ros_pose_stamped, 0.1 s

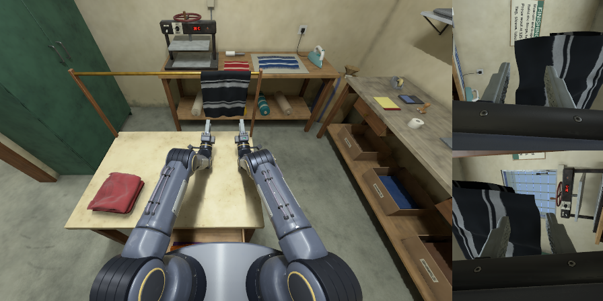R 780 -85 966, 90 7 42, 42 1 -91, 44. L 780 99 964, 90 -8 42, -42 0 91, 42. Base. Head 0 50. Camera 52 0 1599, 64 0 -77, 0 -100 0
right_pose: {position: {x: 0.7805, y: -0.0851, z: 0.9659}, orientation: {x: -0.400, y: 0.359, z: -0.580, w: 0.613}}
right_gripper: {position: 0.0437}
left_pose: {position: {x: 0.7801, y: 0.0991, z: 0.9636}, orientation: {x: 0.403, y: 0.359, z: 0.580, w: 0.611}}
left_gripper: {position: 0.0422}
base: {forward: 0.0000, left: 0.0000, turn_left: 0.000}
head: {pan: 0.000, tilt: 0.872}

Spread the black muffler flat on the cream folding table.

right_pose: {position: {x: 0.7945, y: -0.0846, z: 0.9694}, orientation: {x: -0.400, y: 0.359, z: -0.580, w: 0.612}}
left_pose: {position: {x: 0.7934, y: 0.1009, z: 0.9641}, orientation: {x: 0.403, y: 0.359, z: 0.580, w: 0.611}}
base: {forward: 0.0001, left: 0.0000, turn_left: 0.000}
head: {pan: 0.002, tilt: 0.871}
